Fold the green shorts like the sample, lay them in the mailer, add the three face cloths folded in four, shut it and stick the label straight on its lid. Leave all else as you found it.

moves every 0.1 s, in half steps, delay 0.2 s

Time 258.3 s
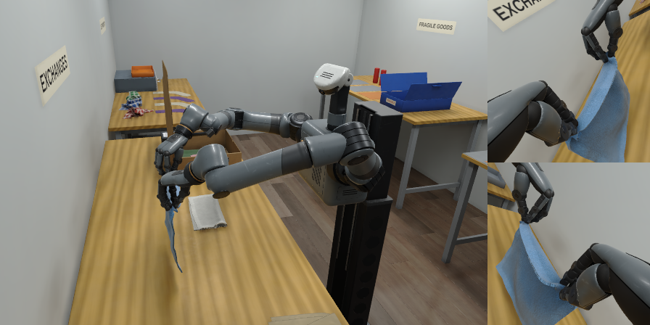C524 R436638531486598484437479425002t516536624i524553626m506555626r487549622e489623638 L449638482481598508590521461000t516461623i523453624m506448626r487453621e565583463

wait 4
R500522502 L500522500
R500544502 L500544502
R500554502 L500554502500500498500
R502552504 L502552502
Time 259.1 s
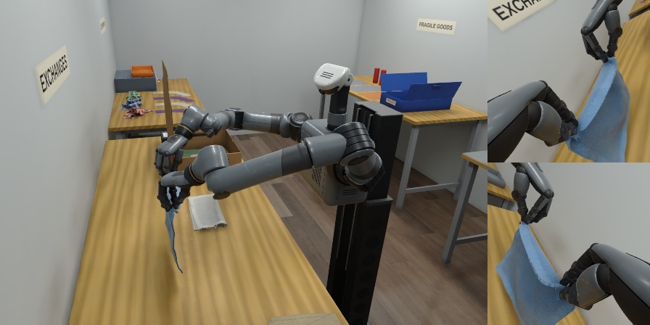C524 R436642531487598484437479425002t516536624i524553626m506555626r487549622e489626638 L449642482481598508590521461000t516461623i523453624m506448626r487453621e565585462

R519542508 L519542506
R533532511 L535530509
R541526512 L543526510
R543526512 L543526510
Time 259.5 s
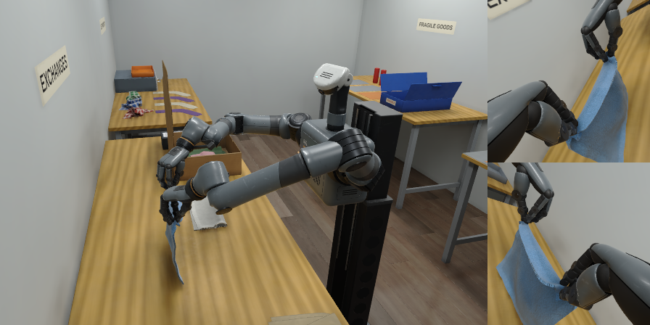C524 R438652532486598484437479425002t516536624i524553626m506555626r487549622e491631642 L451652483482598508590520461000t516461623i523453624m506448626r487453621e566587459

R541528510 L541528508
R539532510 L539530508
R539534512502498498500e510508519 L539534510
R541538512e510506519 L541538510500500498500
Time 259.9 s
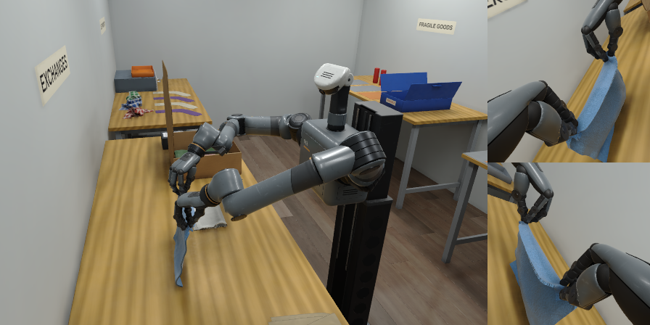C524 R448658534486598484437479426002t516536624i524553626m506555626r487549622e493634647 L461658485481598508590521461000t516461623i523453624m506448626r487453621e573588456

R541540512502500498500e512516519 L543540510
R541540512e511518515 L543540510498500498500
R541540512e514520519 L541540510498500498500
R541542512502500500500 L541540510500500498500
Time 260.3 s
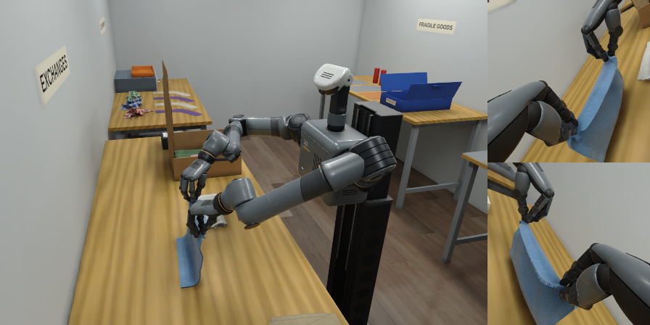C524 R457667537487598485437480425002t516536624i524553626m506555626r487549622e496637651 L470667487482598508590520461000t516461623i523453624m506448626r487453621e578590453

R541540512 L541540510500500496500
R541540510502500498500 L541540508
R541540512 L541540508
R541540512502500498500 L543540510500500498500
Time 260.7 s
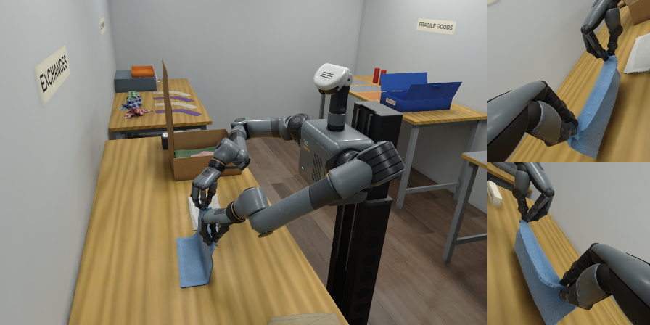C524 R466676539487598486437481425002t516536624i524553626m506555626r487549622e499642655 L479675490484598507590518461000t516460623i523453624m506448626r487453621e582592450

R541538512504500498500 L543538510498500496500
R539534512506500495500 L541534510497500494500
R539532512506500495500 L539532510497500494500
R541534510 L539532510497500494500
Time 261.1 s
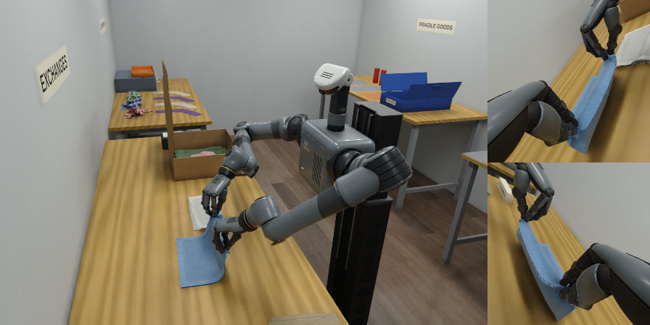C524 R475684542489599488436484425002t516536624i524553626m506555626r487549622e502647657 L488684492485599506590516461000t516460623i523453624m506448626r487453621e585594449

R541532510504498498500 L541532510497500494500
R541532512506498495500 L541532508497500494500
R539534512506500495500e509510505 L541532508497500494500
R541534512506500495500 L541534510497500494500
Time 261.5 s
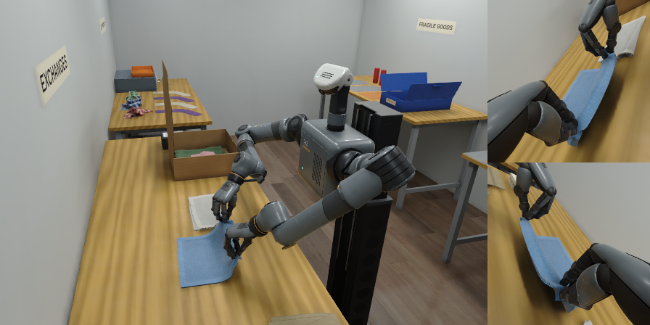C524 R484691544492599491436487424002t516536624i524553626m506555626r487549622e504651658 L497691495489599505591512461000t516460623i523453624m506448626r487453621e586594449

R539532512 L541534510497500494500
R539532512506500495500 L541534508497500494500e494498503
R537524511507500493500 L537524509495500492500e485484511
R531516509509500493500 L531516507493500489500
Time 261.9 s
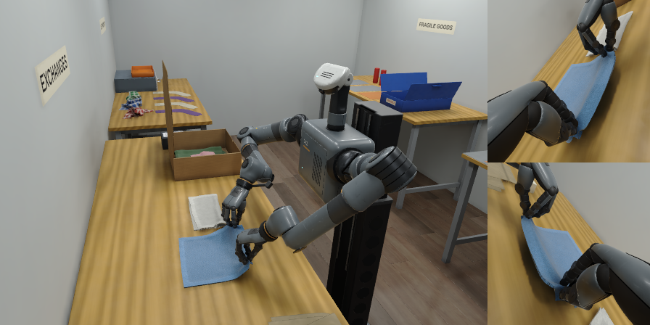C524 R493699547495600494436492424002t516536624i524553626m506555626r487549622e507655659 L507699497493600504591508460000t516460623i523453624m506448626r487453621e586594449

R529512509511500491500 L529512507493500487500
R527512508511500491500 L527512506495500486500
R516516504510500495500 L518516502
R504522502506500497500 L506522499498500496500
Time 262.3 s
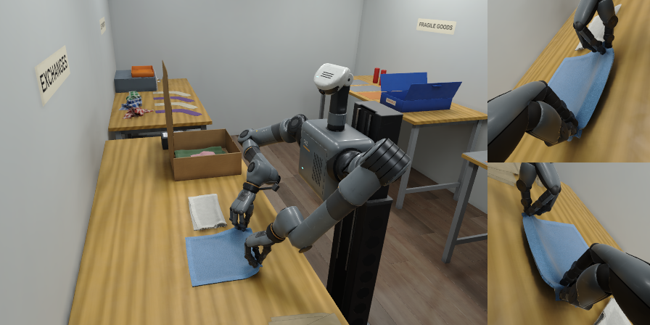C524 R501702549501600500436501423002t516536624i524553626m506555625r487549622e506657657 L514702499501600500592499460000t516460623i523453624m506448626r487453621e581588453

R498526500 L498526496498500496500
R496524502502500498500 L496524496
R496514502 L498514498
R498506502
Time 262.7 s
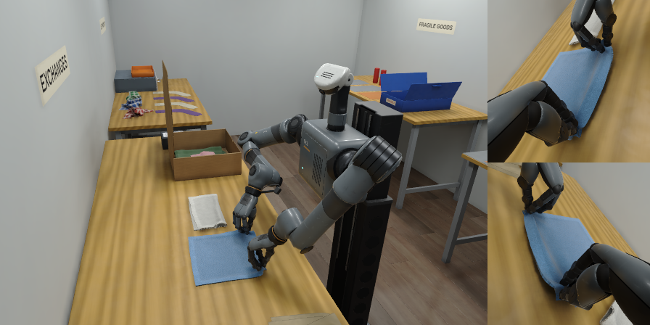C524 R503707549503600503436505424002t516536624i524553626m506555625r487549622e507659656 L515707499505600498592495460000t516460623i523453624m506448626r487453621e577590453

L500500498
hold
Rr500499499 Lt505468484m500513493r500499500
Rt503524490i499488495m500496497r499506501 Lt503481492i499507496m500504496r499492501
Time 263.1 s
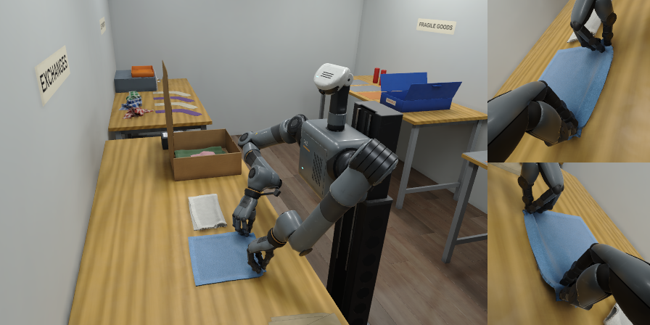C524 R503708549504600504436505424002t516536624i524553626m506555625r487549622e507659656 L515708499505600498592495460000t516460623i523453624m506448626r487453621e577591452

R498498502t501500498i501511501m500512499r499516501 L500500498t502505499i501484502m500485500r498478501
Rt501481500i502524500m500521500r498525501 Lt501524501i502474502m500473501r497471500
Rt501476500i502524499m500518499r498524499 Lt501530502i503471500m500478499
Ri502517498m500514500r499514498 Lt500521501i502481499r499489499
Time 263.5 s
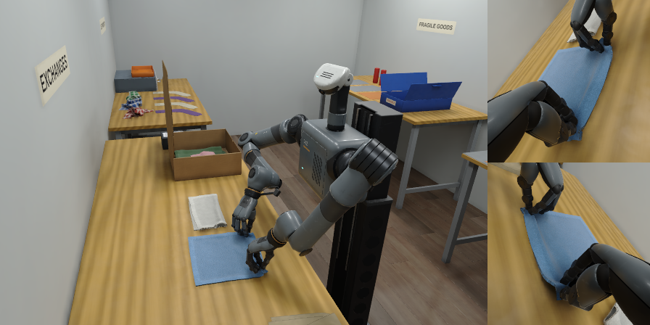C524 R502708549504600504436505424015t517533623i525563626m506566625r486564623e507659657 L515708499505600498592495460012t517465623i525440625m506434626r486433622e577591452

Rt500492500i501507499r499506498 Lt500508500r500496499
R500500500i500502500m500503500
Rr500501500
Ri500499500
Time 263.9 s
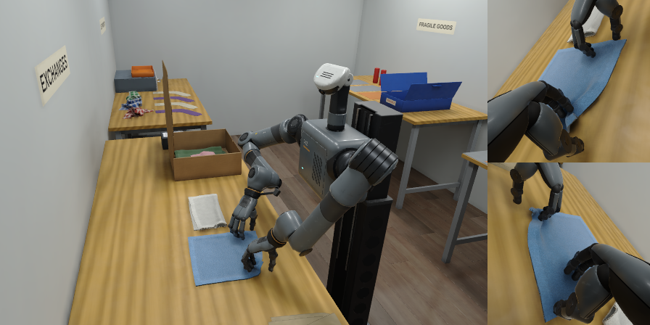C524 R502708549504600504436505424049t517514624i526579625m506579624r485579621e507659657 L515708499505600498592495460048t517486624i526421624m506421624r485421621e577591452

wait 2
L502498500
R502498502
hold
L502500500
R500498502 L502498500
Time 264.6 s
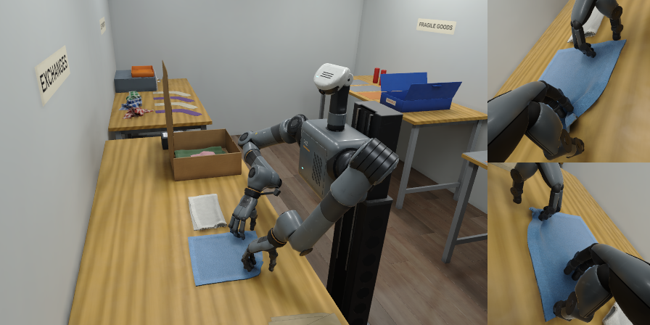C524 R503708549504600504436505424049t517514624i526579625m506579624r485579621e507659657 L516708499505600498592495460048t517486624i526421624m506421624r485421621e577591452

R497490506500506500500 L502490498
R491482511498514502500 L502484498
R491478511498516502500e519524506 L502482500
R491478513498514502500e535546505 L504484502
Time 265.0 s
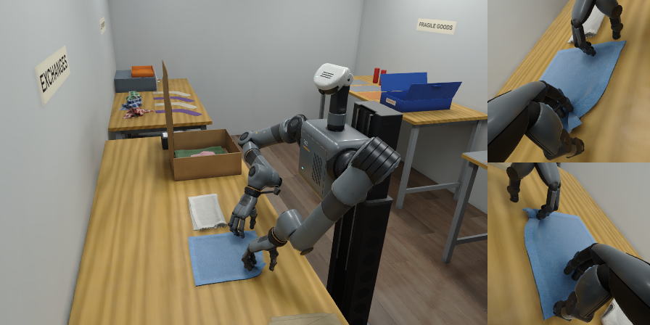C524 R502706551503600503432505427049t517514624i526579625m506579624r485579621e507658658 L516706499505600498592495460048t517486624i526421624m506421624r485421621e579589453

R493486509500510502500e526536502 L502490500
R496496504500504500500
hold
hold
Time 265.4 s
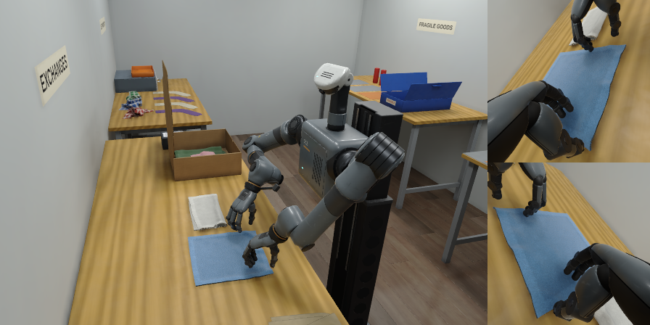C524 R500703553503600502427504432049t517514624i526579625m506579624r485579621e512665658 L516704499505600498591495460048t517486624i526421624m506421624r485421621e580587454

hold
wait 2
R500498500e506512497 L500498500
hold
hold
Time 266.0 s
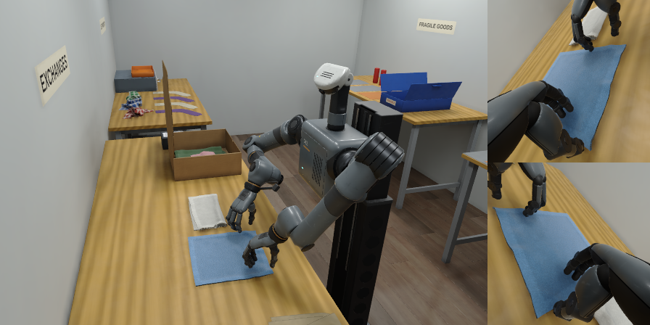C524 R500703553503600502427504432049t517514624i526579625m506579624r485579621e513666658 L516704499505600498591495460048t517486624i526421624m506421624r485421621e580587454

hold
hold
R500498500 L500498500
R500488500e500488498 L502488500e496484502
R500474500e500474500 L502476500e494472503
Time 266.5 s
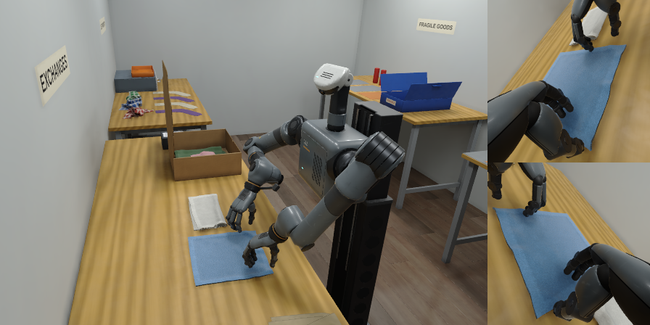C524 R500703553503600502427504432049t517514624i526579625m506579624r485579621e513666658 L516703499505600498591495460048t517486624i526421624m506421624r485421621e580587454

R502464500e500464500 L500464500e498462500
R502456500e498460498 L500454500e504456502
R500448500e496458498 L500448500e507450505
R500456500e498460498 L500456502e502458502
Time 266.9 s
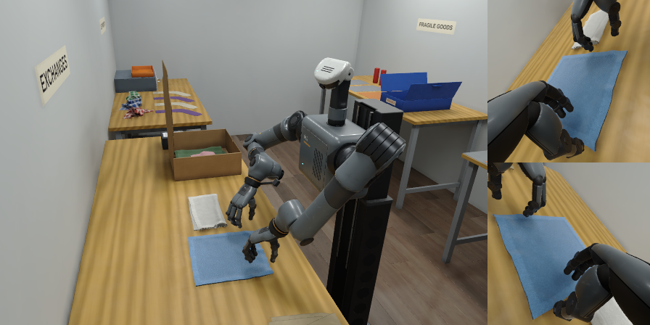C524 R500695553503600503427504432049t517514624i526579625m506579624r485579621e513659658 L516696499505600498592495460048t517486624i526421624m506421624r485421621e580579455

R500462500e500462500 L500462502e500462498
R500462500e500462500 L500462500e500462500
R500462500e500462500 L500462500e500462500
R500462500e500462500 L502462500e500462500
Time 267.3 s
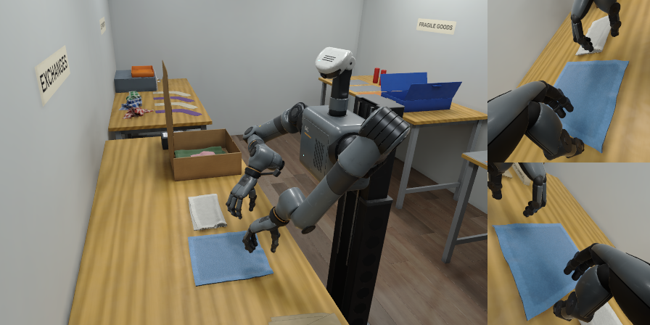C524 R500686553503600502427504432049t517514624i526579625m506579624r485579621e513650658 L516686499505600498591495460048t517486624i526421624m506421624r485421621e581570455

R500460500e500460500 L502460500e500460500
R500460500e500460500 L500460500e500460500
R500462500e500460500 L500462500e500462500
R500464500e500462500 L500464500e498462500
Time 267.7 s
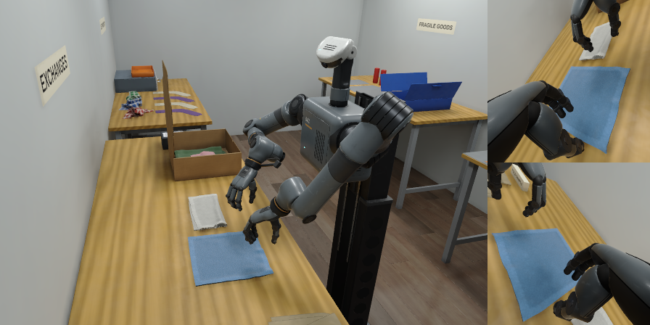C524 R500677553503600502427504432049t517514624i526579625m506579624r485579621e513641658 L516677499505600498591495460048t517486624i526421624m506421624r485421621e581561455

R500462500e502462500 L500462500e500462500
R500462500e502462500 L500460500e500462500
R500460500e500460500 L500460500e500460500
R500466500e502462500 L500466500e496464498
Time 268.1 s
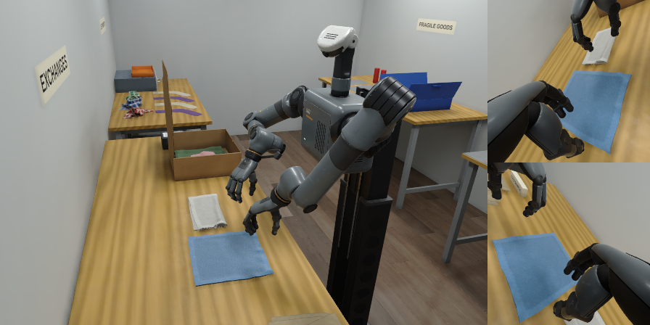C524 R500668552503600502427504432049t517514624i526579625m506579624r485579621e513633658 L516669499505600498591495460048t517486624i526421624m506421624r485421621e581552455

R500476500e504466502 L500476500e491474495
R500488500 Le493488495
hold
hold
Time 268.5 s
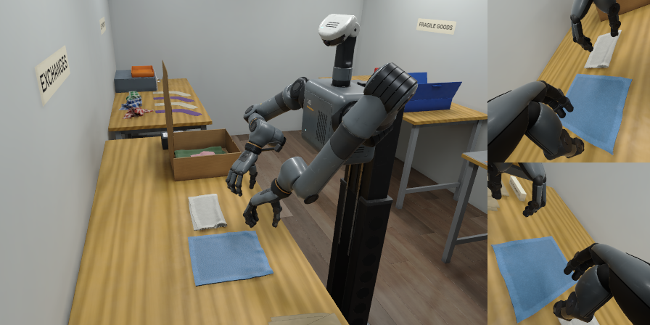C524 R500663552503600502427504432049t517514624i526579625m506579624r485579621e513626658 L516664499505600498591495460048t517486624i526421624m506421624r485421621e579547454

hold
hold
L500498500
L496496496500498502500
R500500500 L489494491501494506500
